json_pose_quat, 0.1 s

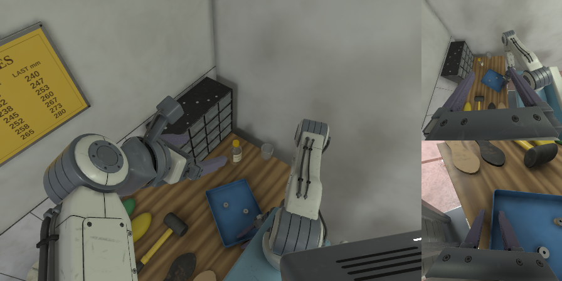R 435 -215 23, 37 62 -69, 86 -52 0, 32. L 492 -123 695, 7 -73 -68, -100 -7 -3, 80. Camera 274 71 1087, 43 -44 -78, -77 -64 -6
{"right": {"position": [0.435, -0.215, 0.023], "rotation": [0.191, -0.801, -0.452, -0.342], "gripper": 0.032}, "left": {"position": [0.492, -0.123, 0.695], "rotation": [0.264, 0.665, -0.631, 0.301], "gripper": 0.080}}

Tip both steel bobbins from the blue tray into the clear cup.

{"right": {"position": [0.435, -0.215, 0.021], "rotation": [0.191, -0.802, -0.452, -0.341]}, "left": {"position": [0.491, -0.123, 0.695]}}
